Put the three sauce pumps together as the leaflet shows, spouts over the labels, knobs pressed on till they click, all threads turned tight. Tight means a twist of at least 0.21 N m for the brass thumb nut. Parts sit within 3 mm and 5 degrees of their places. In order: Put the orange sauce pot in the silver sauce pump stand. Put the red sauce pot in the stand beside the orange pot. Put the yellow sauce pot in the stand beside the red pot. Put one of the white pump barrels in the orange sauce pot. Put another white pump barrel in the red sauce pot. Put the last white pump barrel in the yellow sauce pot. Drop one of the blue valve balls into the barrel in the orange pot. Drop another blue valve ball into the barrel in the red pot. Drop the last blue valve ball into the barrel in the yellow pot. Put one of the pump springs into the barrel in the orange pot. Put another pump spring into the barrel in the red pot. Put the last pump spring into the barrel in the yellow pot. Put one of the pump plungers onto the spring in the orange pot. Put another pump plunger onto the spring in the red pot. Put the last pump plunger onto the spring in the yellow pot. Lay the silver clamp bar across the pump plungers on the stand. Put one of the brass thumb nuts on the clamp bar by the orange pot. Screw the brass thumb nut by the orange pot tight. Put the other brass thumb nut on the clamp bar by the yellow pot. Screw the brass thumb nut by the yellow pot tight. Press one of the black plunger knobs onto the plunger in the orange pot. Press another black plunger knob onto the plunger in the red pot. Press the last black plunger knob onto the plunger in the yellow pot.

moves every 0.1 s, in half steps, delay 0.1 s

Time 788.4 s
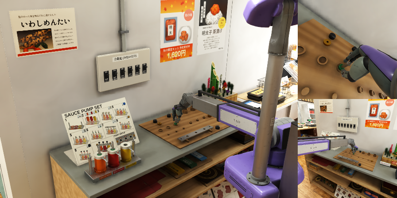C521 R549719722500600500455500589021t515529622i524566623m506565623r491531579l482533570e576666676

Rt500504500i500494499m500494499
Rt500504500m500494500
Rt500504500i500498500
Rt500504500m500496500
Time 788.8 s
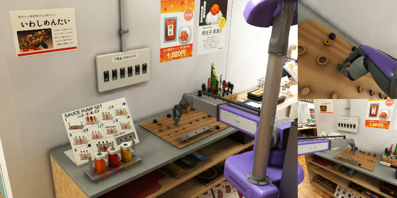C521 R549719722500600500455500589009t515534622i524560622m506557623r491531579l482533570e576666676

Rt500504500i500499500m500495500
Rt499504500i500497499
Ri500499500
Rt501507497i499496499m500498498r500500498l501500500
